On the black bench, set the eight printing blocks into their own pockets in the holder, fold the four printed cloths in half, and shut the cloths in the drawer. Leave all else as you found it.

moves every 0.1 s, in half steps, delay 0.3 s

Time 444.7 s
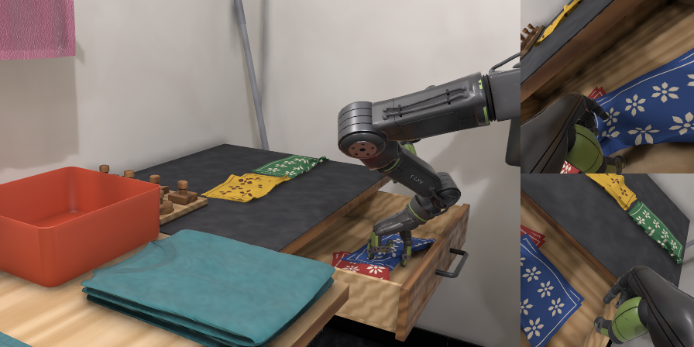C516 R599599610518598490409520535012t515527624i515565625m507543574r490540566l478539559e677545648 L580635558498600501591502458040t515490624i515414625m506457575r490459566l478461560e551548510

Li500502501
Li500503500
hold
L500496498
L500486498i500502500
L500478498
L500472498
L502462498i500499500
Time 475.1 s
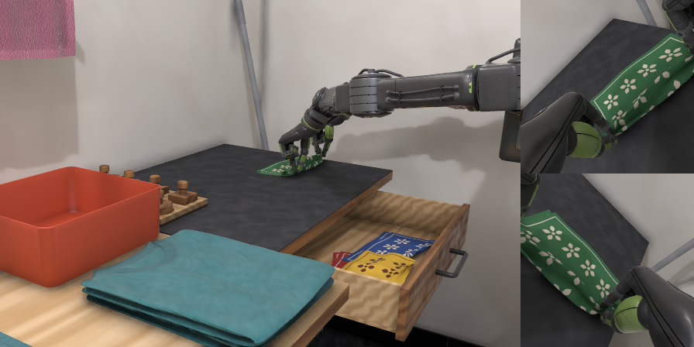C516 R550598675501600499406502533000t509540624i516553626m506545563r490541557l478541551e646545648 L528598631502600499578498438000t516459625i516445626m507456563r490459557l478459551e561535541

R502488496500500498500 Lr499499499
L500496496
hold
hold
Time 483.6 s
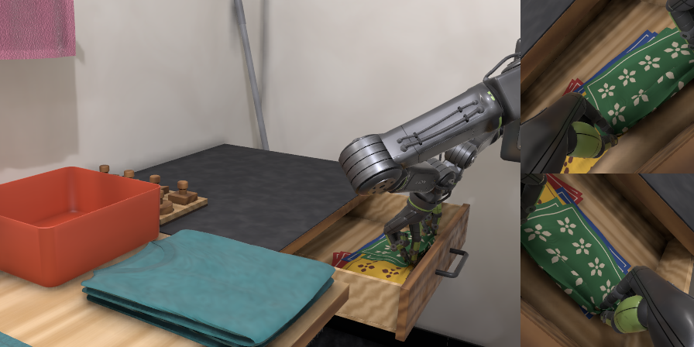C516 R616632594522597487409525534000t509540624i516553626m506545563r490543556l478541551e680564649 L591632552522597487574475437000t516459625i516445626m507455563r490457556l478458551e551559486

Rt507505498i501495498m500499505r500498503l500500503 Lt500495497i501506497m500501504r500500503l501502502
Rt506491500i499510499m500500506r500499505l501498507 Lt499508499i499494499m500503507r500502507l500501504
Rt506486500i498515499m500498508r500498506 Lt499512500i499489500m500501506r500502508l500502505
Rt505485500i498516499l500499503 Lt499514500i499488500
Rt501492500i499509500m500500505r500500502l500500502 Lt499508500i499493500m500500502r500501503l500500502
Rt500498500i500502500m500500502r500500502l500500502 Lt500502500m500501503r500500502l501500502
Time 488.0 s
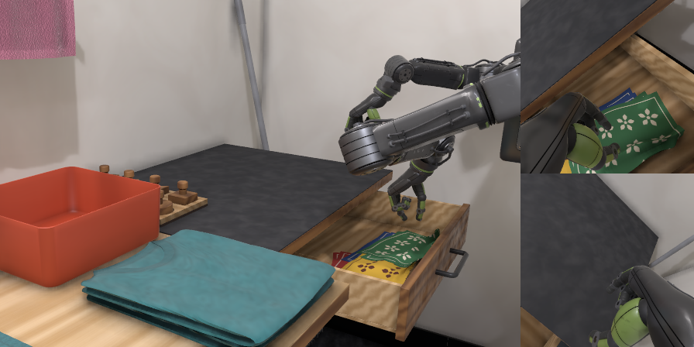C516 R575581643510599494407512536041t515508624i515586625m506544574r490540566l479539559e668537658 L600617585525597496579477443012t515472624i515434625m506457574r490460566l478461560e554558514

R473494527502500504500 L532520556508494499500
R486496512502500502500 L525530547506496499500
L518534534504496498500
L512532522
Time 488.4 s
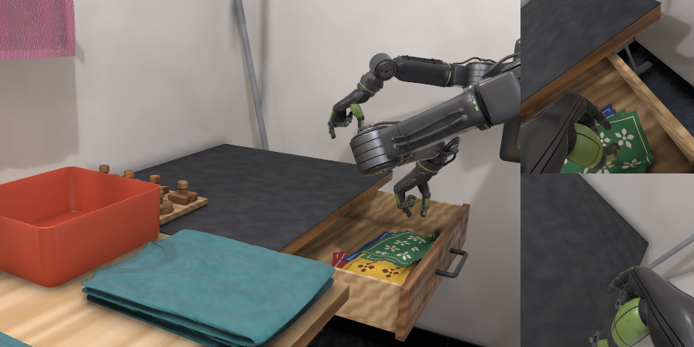C516 R565579655507600496407508536041t515508624i515586625m506544574r490540566l479539559e662536656 L607620599525597501581479446012t515472624i515434625m506457574r490460566l478461560e562562527

L509526511
L504514502
R500498498
hold
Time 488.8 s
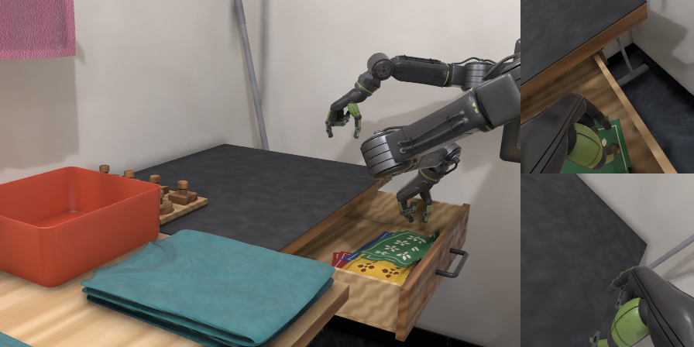C516 R564579656506600496407507536041t515508624i515586625m506544574r490540566l479539559e660536656 L610627606526596504582480447012t515472624i515434625m506457574r490460566l478461560e569565533

L500498498
hold
hold
R498496496
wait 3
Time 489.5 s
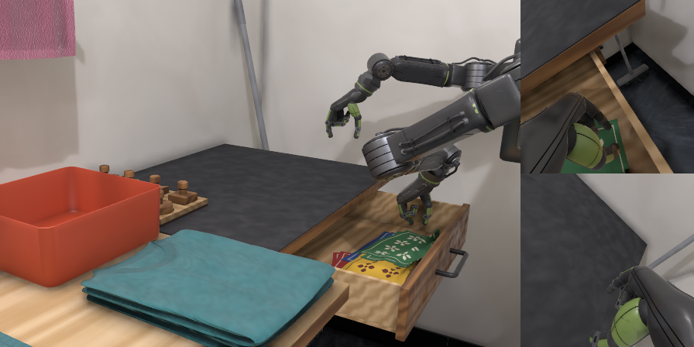C516 R564579656506600496407507536041t515508624i515586625m506544574r490540566l479539559e660536656 L611629607526596504582480447012t515472624i515434625m506457574r490460566l478461560e570566533

L500502500
L500512504
L499522506
L499524506
L501520506
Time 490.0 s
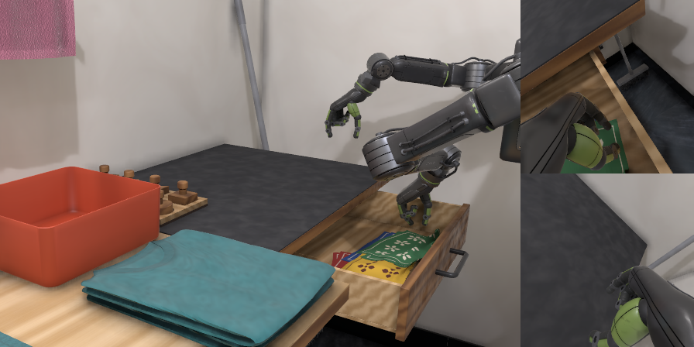C516 R564579656506600496407507536041t515508624i515586625m506544574r490540566l479539559e660536656 L611630607526596504582480447012t515472624i515434625m506457574r490460566l478461560e570566533

L500512502
L500506500
L500504498
hold
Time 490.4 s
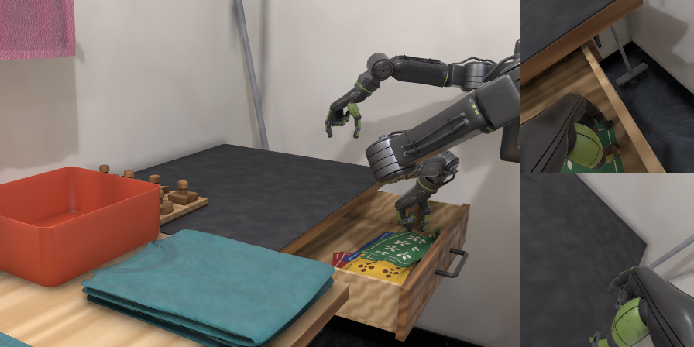C516 R564579656506600496407507536041t515508624i515586625m506544574r490540566l479539559e660536656 L610635609526596504582480447012t515472624i515434625m506457574r490460566l478461560e572568534

Li500498501
L502500498
hold
Li499497501
L500500496
hold
Li499497500
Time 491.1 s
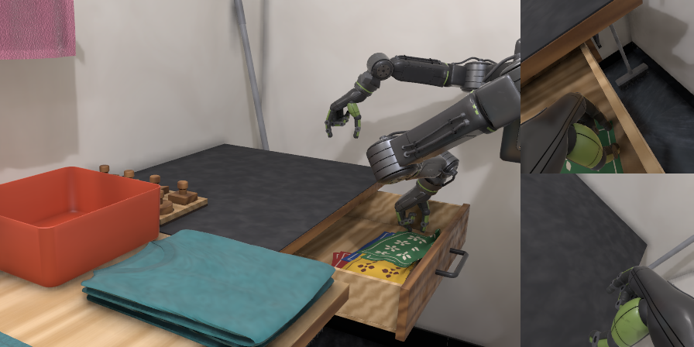C516 R564579656506600496407507536041t515508624i515586625m506544574r490540566l479539559e660536656 L610635609526597504582480447011t515472624i515435626m506457574r490460566l478461560e573568534

hold
L498500498i499496500
L496500500
L492498499
L490498501
L488500503
L488500503i500497501
L488498503
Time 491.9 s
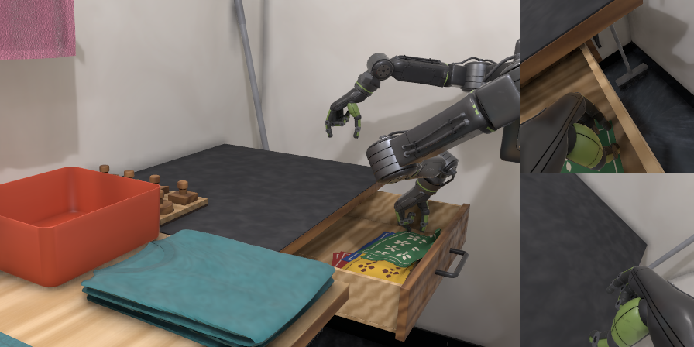C516 R564579656506600496407507536041t515508624i515586625m506544574r490540566l479539559e660536656 L610635609526596504582480447012t515472624i515434625m506456574r490460566l478461560e572568534

L488498503
L488500503500498498500
L488500501
L490500499500500500500
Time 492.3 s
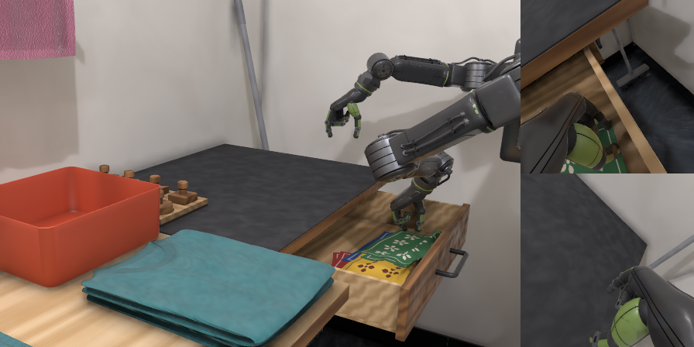C516 R564579656506600496407507536041t515508624i515586625m506544574r490540566l479539559e660536656 L607635610526597504582480447012t515472624i515434625m506456574r490460566l478461560e571567534

L494498499i499498501
L496498500
hold
Li499498500
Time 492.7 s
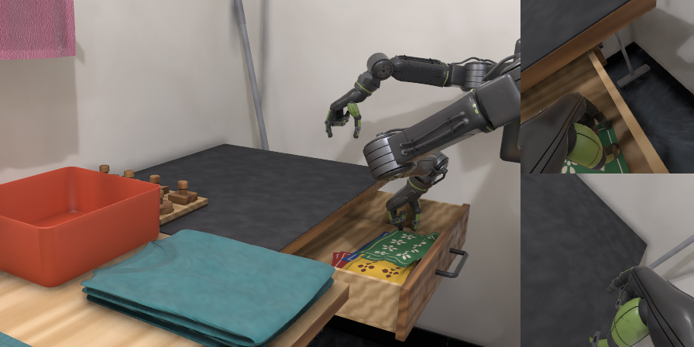C516 R564579656506600496407507536041t515508624i515586625m506544574r490540566l479539559e660536656 L605635611527596504583480448012t515472624i515434626m506456574r490460566l478461560e571567533

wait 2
L500492498
L500482498
L500472498i500500499
L500468498i500501499
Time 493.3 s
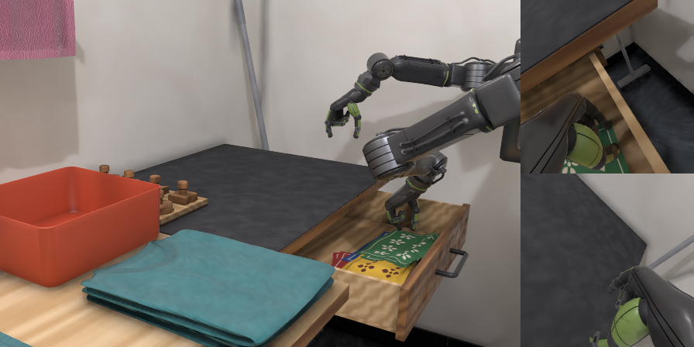C516 R564579656506600496407507536041t515508624i515586625m506544574r490540566l479539559e660536656 L604635611526596504583480447012t515472624i515434626m506456574r490460566l478461560e570566533

L502476498i500501500
hold
hold
hold
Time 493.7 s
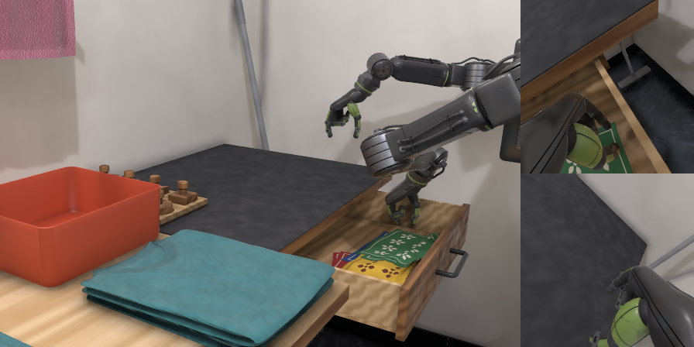C516 R564579656506600496407507536041t515508624i515586625m506544574r490540566l479539559e660536656 L604630611526596504583480447012t515472624i515434625m506456574r490460566l478461560e569564533

L499482492498500504500t500506500i500495500
L496462483493502507500t500518500i500483500
L495444477489504509500t500524500i500477500
L491432471486504512500
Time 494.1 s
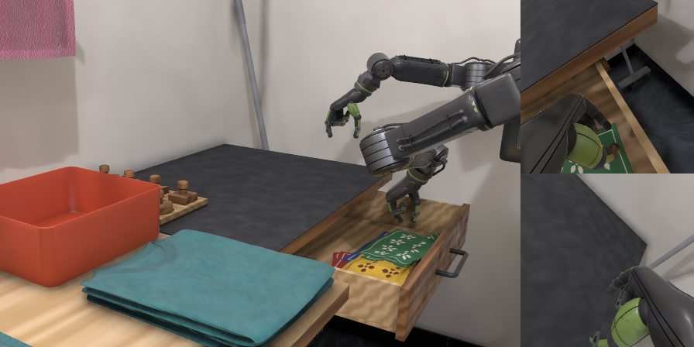C516 R564579656506600496407507536041t515508624i515586625m506544574r490540566l479539559e660536656 L604629611526596504583480448012t515472624i515433626m506456574r490460566l478461560e569564534

L484426466488504513500
L478424465491504511500
L468426462495504507500e468464480
L460432461499506506500
